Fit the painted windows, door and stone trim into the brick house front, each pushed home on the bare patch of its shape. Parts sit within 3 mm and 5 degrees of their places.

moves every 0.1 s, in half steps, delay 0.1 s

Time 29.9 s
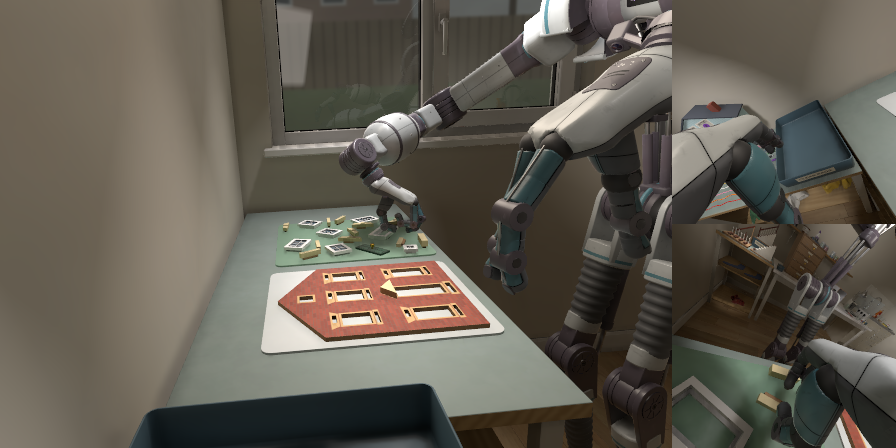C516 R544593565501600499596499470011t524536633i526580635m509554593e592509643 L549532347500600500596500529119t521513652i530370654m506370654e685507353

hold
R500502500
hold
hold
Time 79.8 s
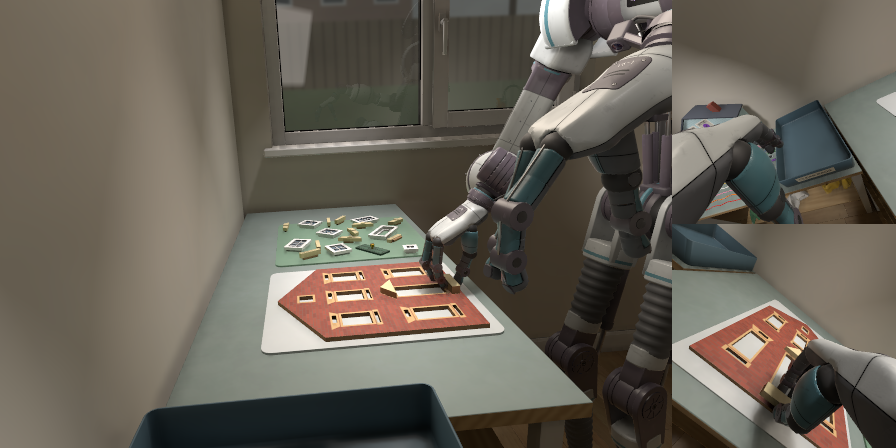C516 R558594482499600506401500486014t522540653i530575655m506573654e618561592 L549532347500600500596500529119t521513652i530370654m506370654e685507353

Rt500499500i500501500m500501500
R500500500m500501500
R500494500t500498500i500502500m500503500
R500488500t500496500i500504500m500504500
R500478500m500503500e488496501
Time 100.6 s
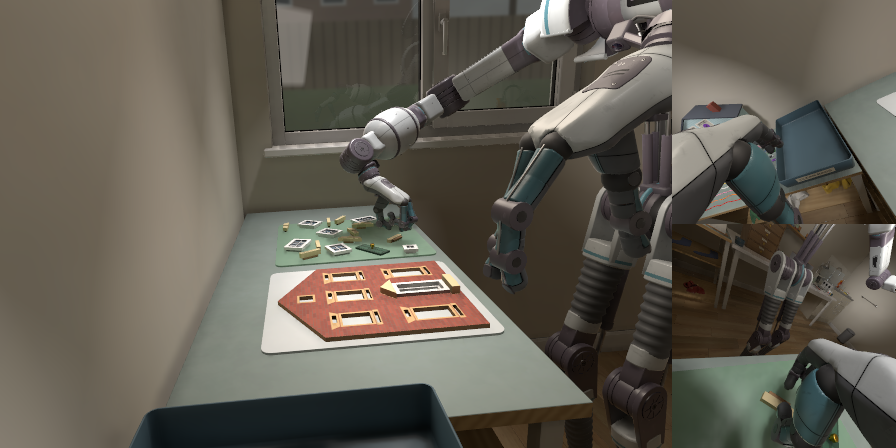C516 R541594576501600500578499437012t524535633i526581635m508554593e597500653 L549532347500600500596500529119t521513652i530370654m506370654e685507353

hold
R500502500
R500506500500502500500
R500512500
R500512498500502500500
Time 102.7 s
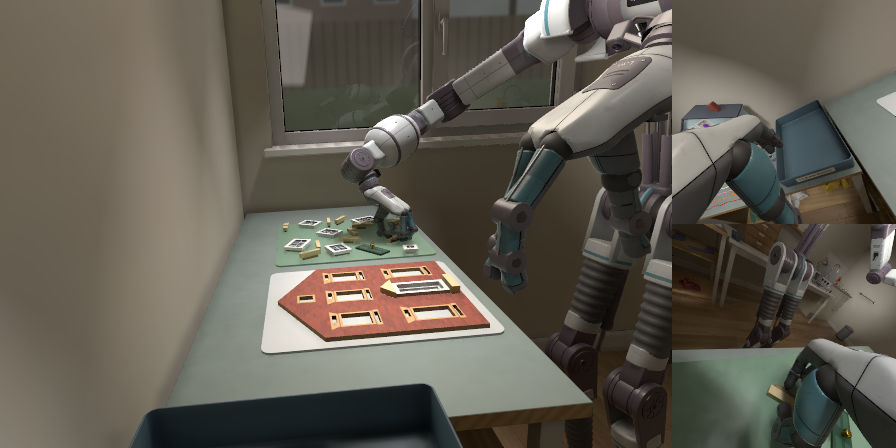C516 R541602576501600500576499436012t524535633i526581635m508554593e597503651 L549532347500600500596500529119t521513652i530370654m506370654e685507353

hold
R500498500t500502500i500498500
Rt500505500i500495500
hold
Ri501495500
Rt500497500i500499500
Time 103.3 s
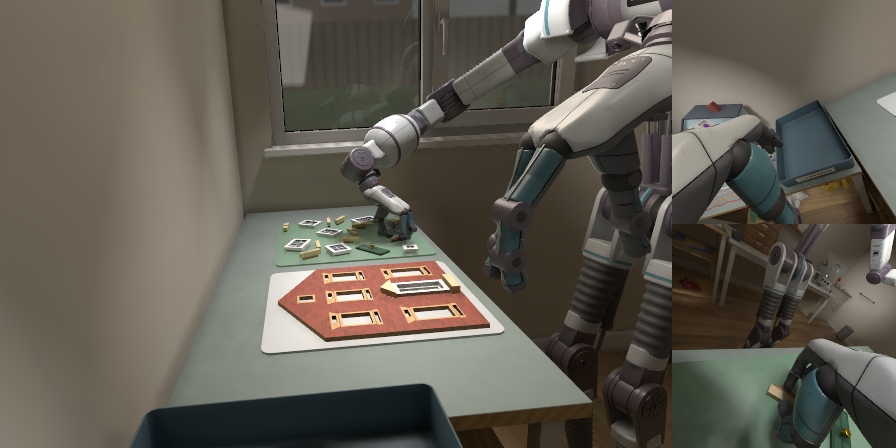C516 R541601576501600500576499436007t524539633i526577635m508554593e597503651 L549532347500600500596500529119t521513652i530370654m506370654e685507353

Rt500499499i500498499m500500498
R500502500t500501499m500499496
Rt500503499i500497499
R500502500m500500496
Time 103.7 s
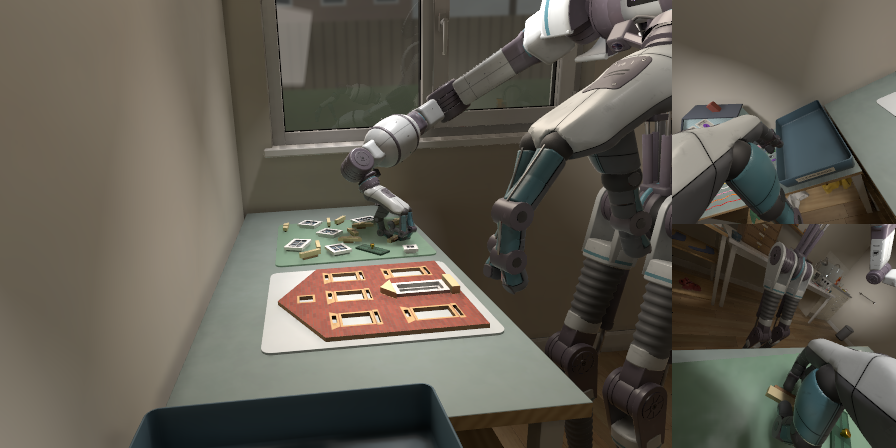C516 R541601576501600500576499436007t524538632i526576635m508554591e597503651 L549532347500600500596500529119t521513652i530370654m506370654e685507353

Rt500503500i500497499m501500496
Rm501500496
Rm500500496
Ri501497499m500500496
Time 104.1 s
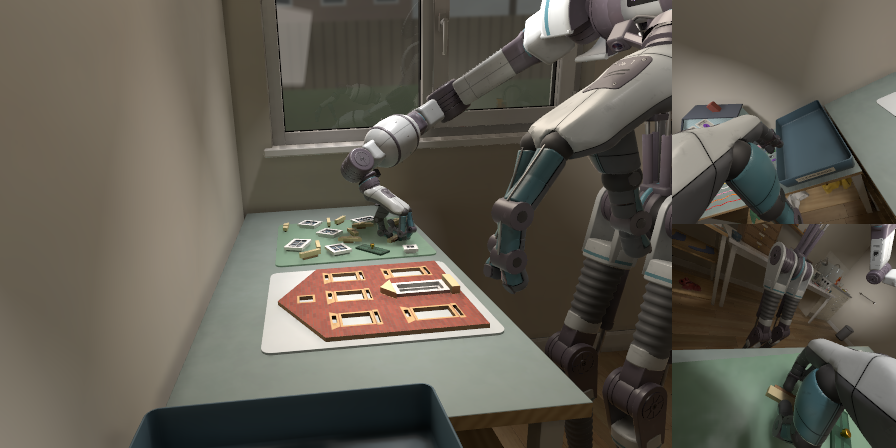C516 R541601576501600500576499436006t524539633i527575635m509554586e597503651 L549532347500600500596500529119t521513652i530370654m506370654e685507353

hold
Rm500501498
hold
hold
hold
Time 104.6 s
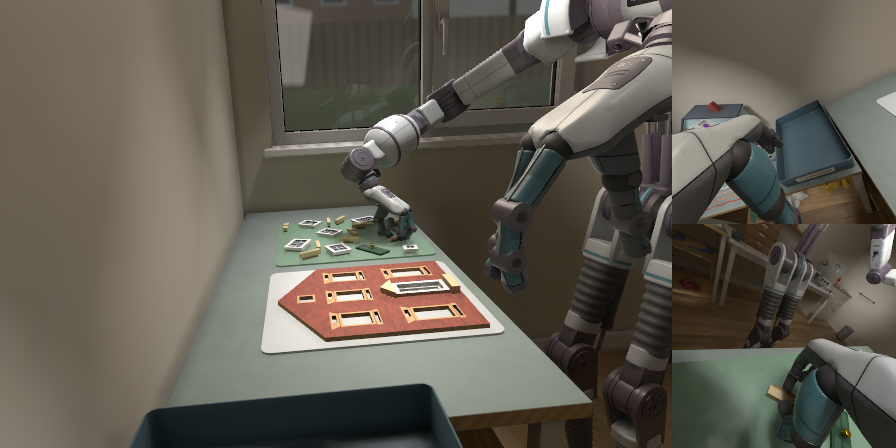C516 R541601576501600500576499436006t524539633i527575635m509555581e597503651 L549532347500600500596500529119t521513652i530370654m506370654e685507353

R500486500
R502468498
R504454483500502500500
R510454463500504500500
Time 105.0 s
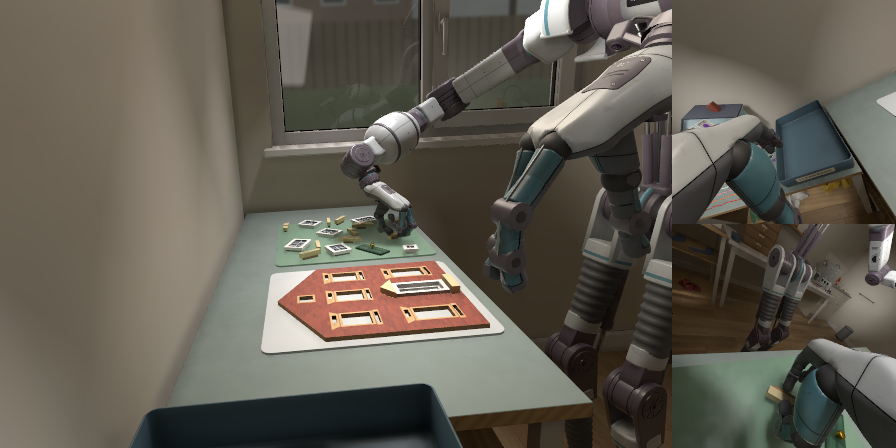C516 R541597575501600500576500436006t524539633i527575635m509555581e597502652 L549532347500600500596500529119t521513652i530370654m506370654e685507353

R515468437498508500500
R518482422498510500500
R522496413500510498500t501503499i500496499
R520500416500510500500
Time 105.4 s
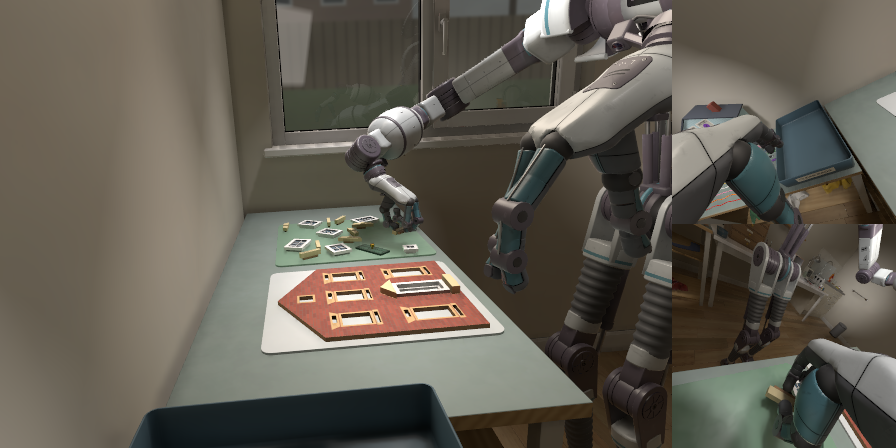C516 R544591562501600500573500431006t524539633i527575635m509555581e597502651 L549532347500600500596500529119t521513652i530370654m506370654e685507353

R518510426498508500500
R517518445498506500500
R511522467e493516485
R505518487500502500500
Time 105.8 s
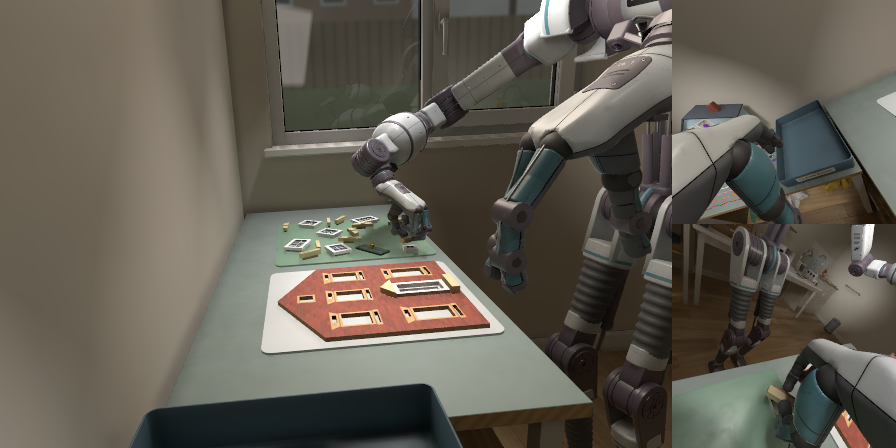C516 R548594548501600500569500428006t525539633i526575636m509555581e595508646 L549532347500600500596500529119t521513652i530370654m506370654e684507353

R499510496
hold
hold
hold
hold
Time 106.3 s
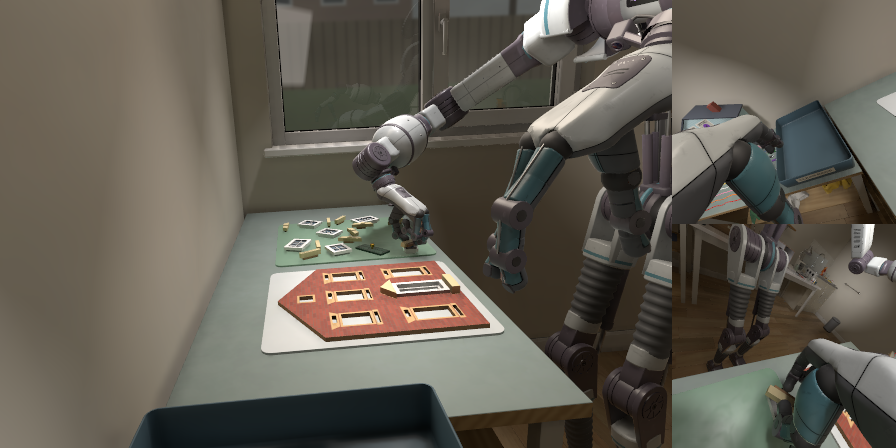C516 R548596547501600500569500427006t525539633i526575636m509555581e594509645 L549532347500600500596500529119t521513652i530370654m506370654e684507353

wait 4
R502502500
hold
hold
hold
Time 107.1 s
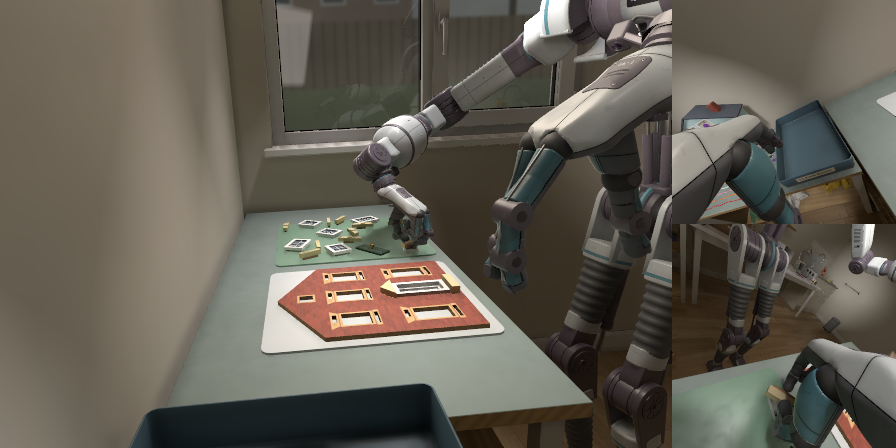C516 R548596547501600500569500427006t525539633i526575636m509555581e594509645 L549532347500600500596500529119t521513652i530370654m506370654e685507353

hold
R498504500
R498508500500500498500
R500510500
R500508500
R500500500
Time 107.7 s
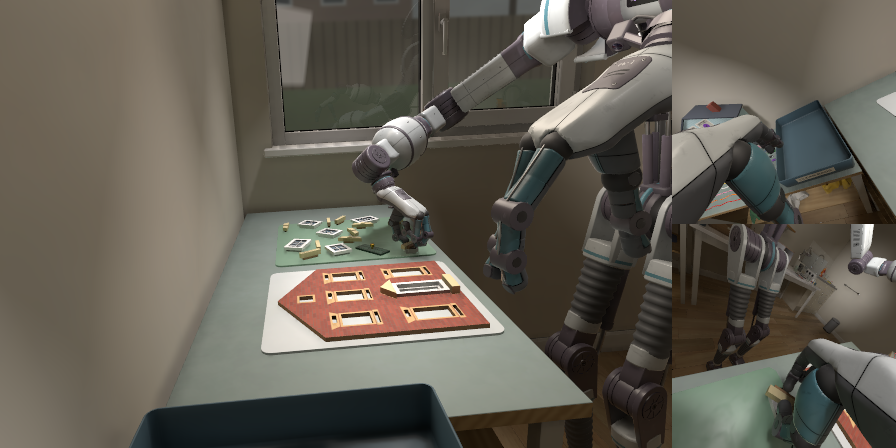C516 R548597547502600500569499427006t525539633i527575636m509555581e594510644 L549532347500600500596500529119t521513652i530370654m506370654e685507353

R500500502
hold
hold
R500500500
hold
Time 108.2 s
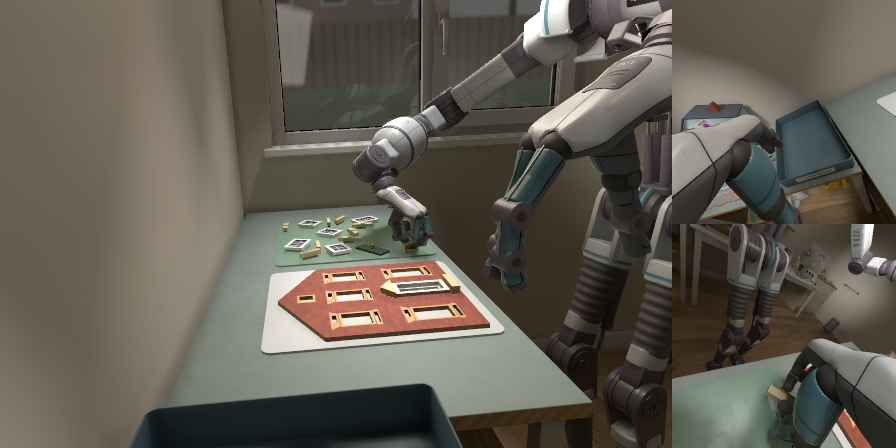C516 R548597547502600500569499427006t525539633i527575636m509555581e594510645 L549532347500600500596500529119t521513652i530370654m506370654e685507353

Rt500503499i501497499
Rt500501500i500499500
R500498502t500499500i500501500
hold
Rt500498500i500501500
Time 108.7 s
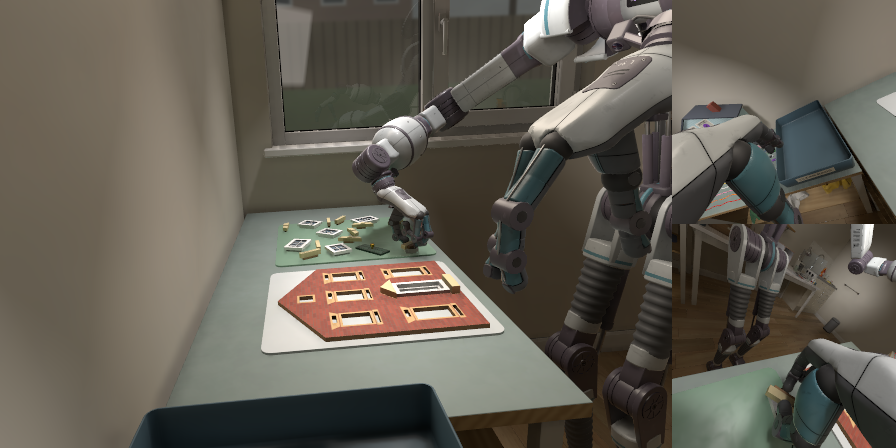C516 R548597548502600500569499427006t525538633i527575636m509555581e594510645 L549532347500600500596500529119t521513652i530370654m506370654e685507353

Rt500498500i500503500m500500501
Rt500495500i499507500m500499506
Rt500495500i499507499m500500507
Rt500497500m500500508
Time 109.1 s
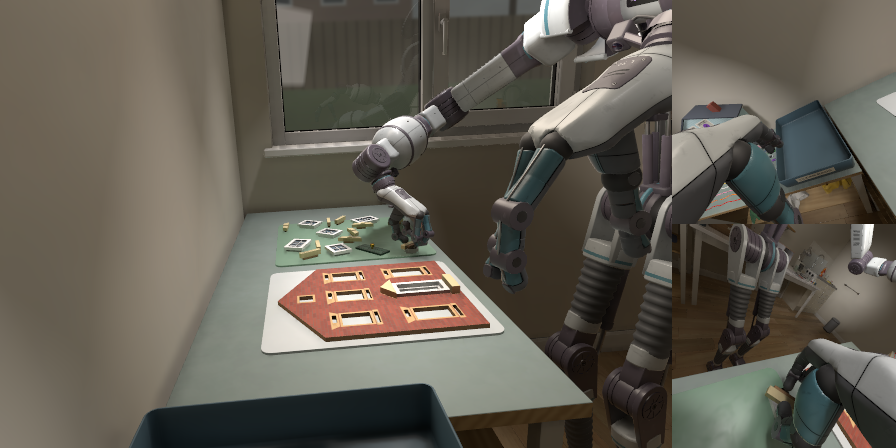C516 R548597548501600500569499427010t525536633i526578636m509554583e594510645 L549532347500600500596500529119t521513652i530370654m506370654e685507353

R500496500m500500506
R500488500
R500474500m500500502
R500462498
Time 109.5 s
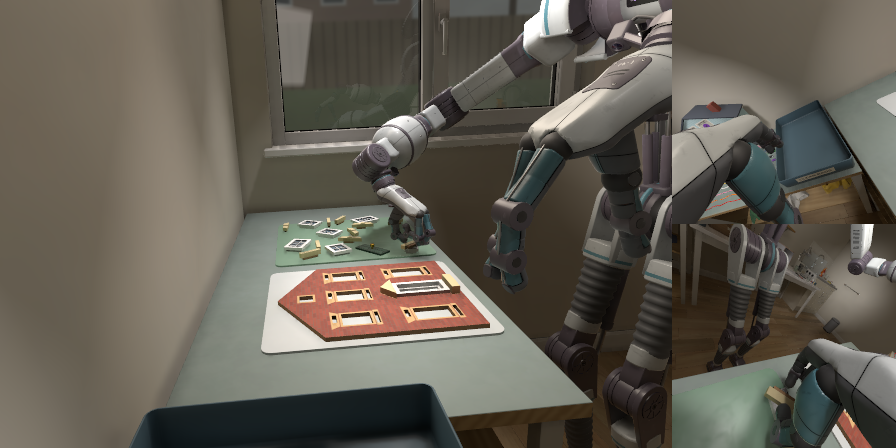C516 R548596548502600500569499427015t524533633i526583635m509554592e594509645 L549532347500600500596500529119t521513652i530370654m506370654e685507353

R500456498
R500456500
R500470502
R500486500
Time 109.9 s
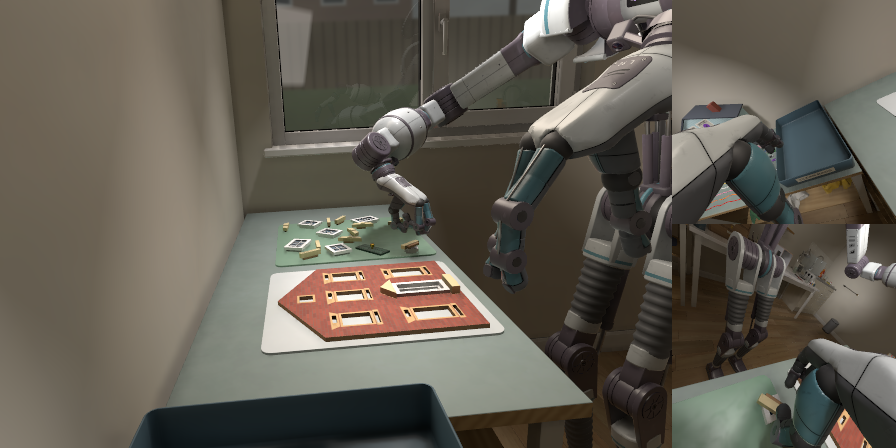C516 R548587548501600500569499427016t524533633i526583635m509554592e594506647 L549532347500600500596500529119t521513652i530370654m506370654e685507353

hold
hold
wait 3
R500498500
hold
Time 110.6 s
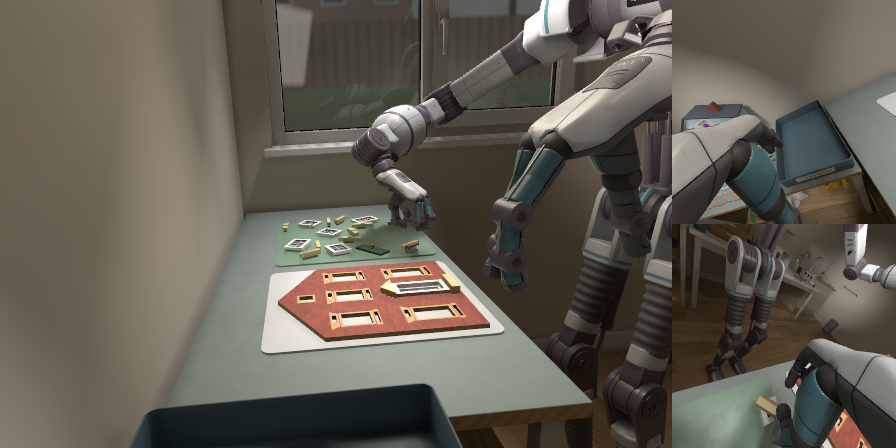C516 R548586548501600500569499427016t524533633i526583635m509554592e594505647 L549532347500600500596500529119t521513652i530370654m506370654e685507353

R498498500
hold
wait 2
Rt500498504i499504506
Rt500487514i497517516
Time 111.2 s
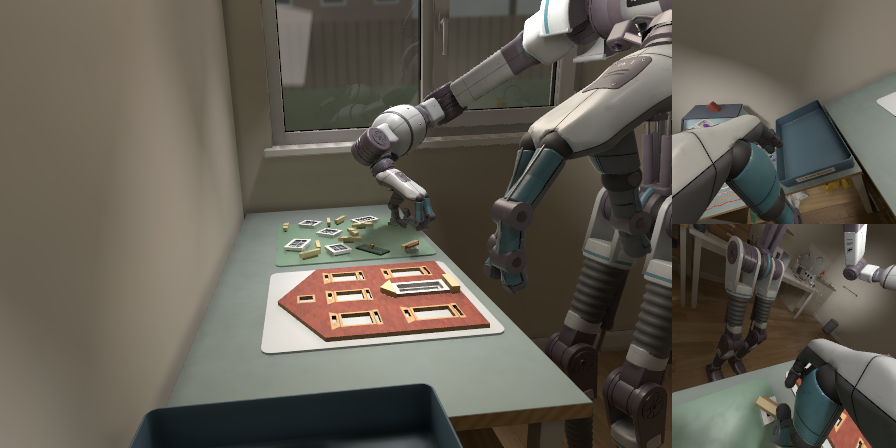C516 R548585548501600500569499427016t524533633i526583635m509554592e594505647 L549532347500600500596500529119t521513652i530370654m506370654e685507353

Rt499470520i496534519
Rt498462515i497539510
Rt498469505i499524502
Rt498482498i500512498
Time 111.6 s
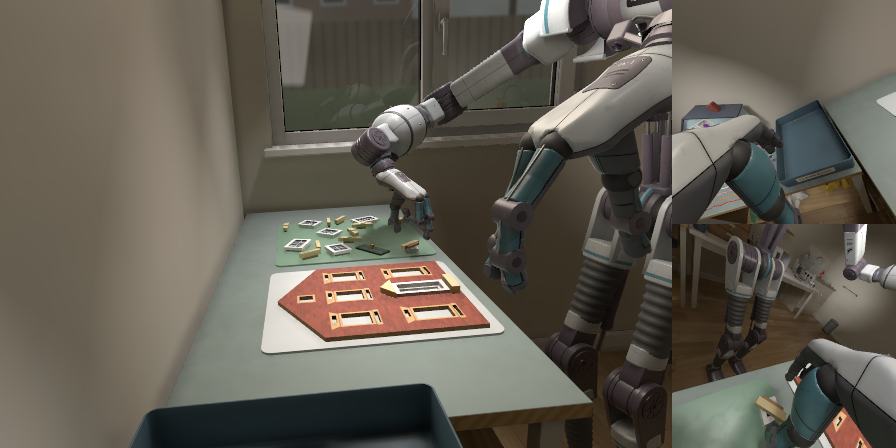C516 R548585548501600500569499427069t523499654i521623654m509554592e594505647 L549532347500600500596500529119t521513652i530370654m506370654e685507353

Rt499492498
Rt499496499
hold
hold
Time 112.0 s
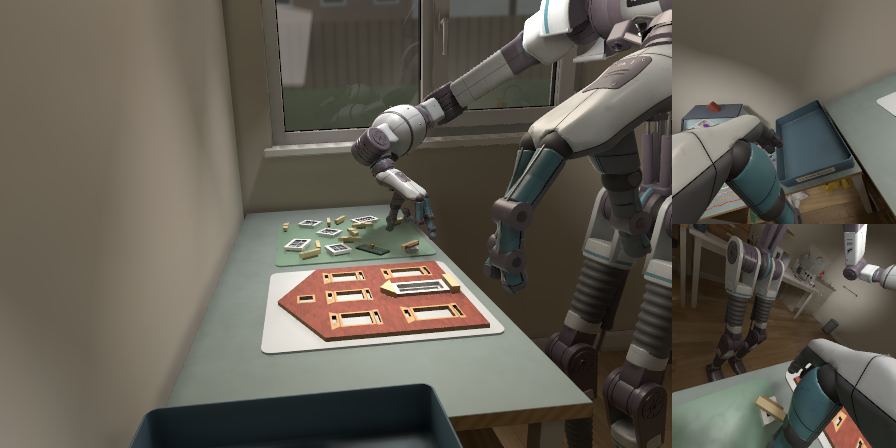C516 R548585548501600500569499427085t521486652i521629653m509554592e594505647 L549532347500600500596500529119t521513652i530370654m506370654e685507353

R500498500502506498500
R500496500503512495500t500507502i500498501
R498496500505518493500t500510502i500495502
R498498500506524490500t500513501i500492502
R496500501508524490500t500512500i500490501
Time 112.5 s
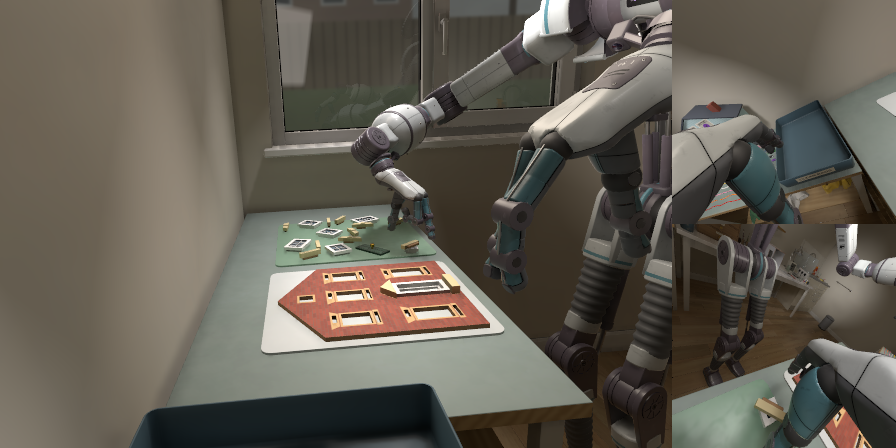C516 R548585548504600502563498422079t521492653i521627653m509554592e594505648 L549532347500600500596500529119t521513652i530370654m506370654e685507353

R496500501507522492500t500510500i500491500
R496500499505520493500t500509500i500493499
R498500500505520493500t500505500i500493499
R498502500504518491500t500504500i500491500
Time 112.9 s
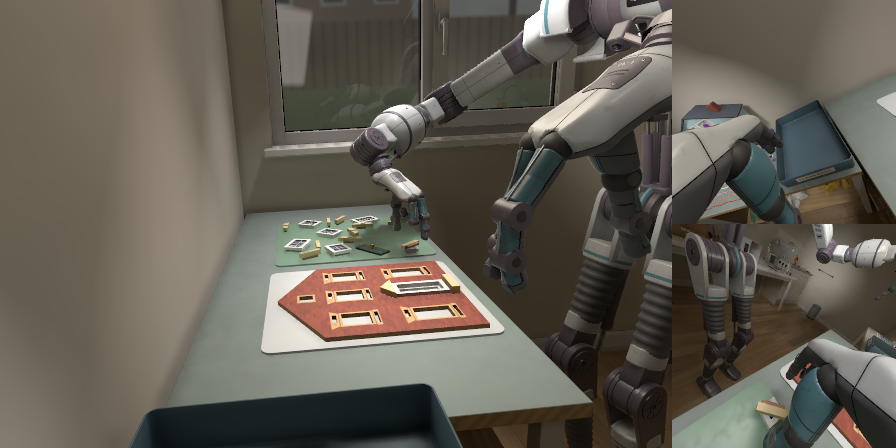C516 R547585548511599505550499413058t522506654i521614655m509554592e594505648 L549532347500600500596500529119t521513652i530370654m506370654e685507353

R498500502504518491500t500503500i500496500
R498500500502520491500t500503500i500495500
R498500500503520493500t500503500i500496500
R498502502502518491500t500501500i500498500
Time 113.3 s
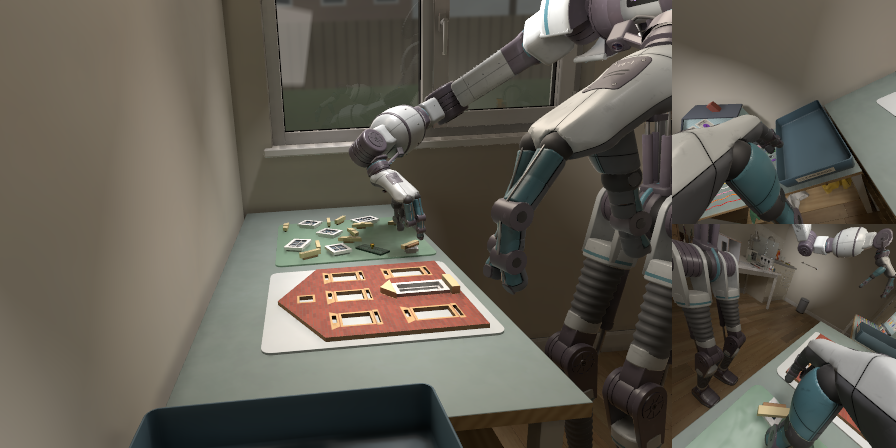C516 R547585548518598506537498407050t522510653i521607655m509554592e595505649 L549532347500600500596500529119t521513652i530370654m506370654e685507353

R498500502502518491500t500505500i501495500m500500497
R497500503502520491500t500501500i500499500m500500501
R496500501502520491500t500502500i500497500m500500501
R498502500502520491500t500499500i500502500
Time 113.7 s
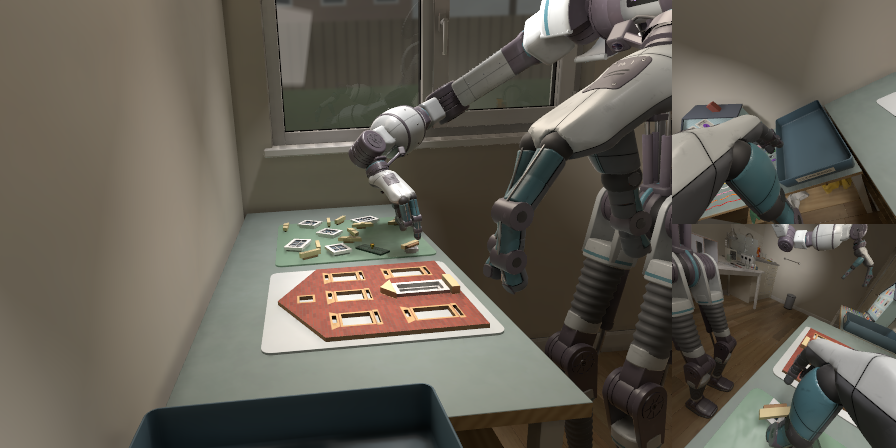C516 R547585548525597505524498403044t522513653i522602655m509554591e596504650 L549532347500600500596500529119t521513652i530370654m506370654e685507353

R498500500502518491500
R498500502500518492500i500502500
R497500503500518492500e504490509
R498502502500520492500
